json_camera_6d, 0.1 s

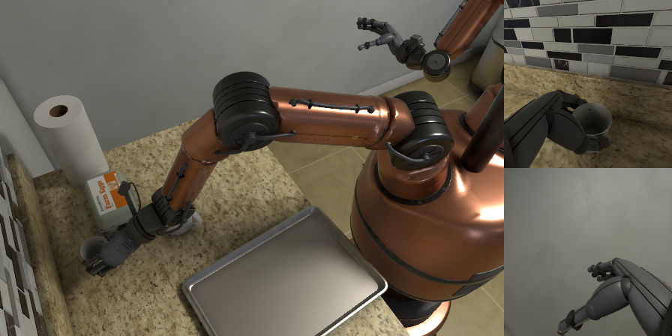R 299 -366 1150, -99 -4 16, 11 -88 47, 81, tips 13 -10 103, 18 89 104, 3 90 105, -11 90 102. L -337 180 912, -70 20 68, 36 -72 59, 49, tips 13 -9 104, 18 -71 105, 3 -71 105, -10 -67 102. Camera 905, 0 -63 -78
{"right": {"position": [0.299, -0.366, 1.150], "rotation": [-0.127, -0.479, -0.868, 0.109, -0.877, 0.468], "gripper": 0.081, "thumb": [0.013, -0.010, 0.103], "index": [0.018, 0.089, 0.104], "middle": [0.003, 0.090, 0.105], "ring": [-0.011, 0.090, 0.102]}, "left": {"position": [-0.337, 0.180, 0.912], "rotation": [-0.612, -0.660, -0.436, 0.360, -0.723, 0.590], "gripper": 0.049, "thumb": [0.013, -0.009, 0.104], "index": [0.018, -0.071, 0.105], "middle": [0.003, -0.071, 0.105], "ring": [-0.010, -0.067, 0.102]}}

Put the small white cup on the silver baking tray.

{"right": {"position": [0.299, -0.366, 1.150], "rotation": [-0.127, -0.479, -0.869, 0.109, -0.877, 0.468], "gripper": 0.081, "thumb": [0.013, -0.010, 0.103], "index": [0.018, 0.089, 0.104], "middle": [0.003, 0.090, 0.105], "ring": [-0.011, 0.090, 0.102]}, "left": {"position": [-0.293, 0.182, 0.900], "rotation": [-0.648, -0.581, -0.492, 0.212, -0.759, 0.616], "gripper": 0.034, "thumb": [0.014, -0.024, 0.103], "index": [0.018, -0.062, 0.104], "middle": [0.003, -0.066, 0.104], "ring": [-0.010, -0.065, 0.102]}}
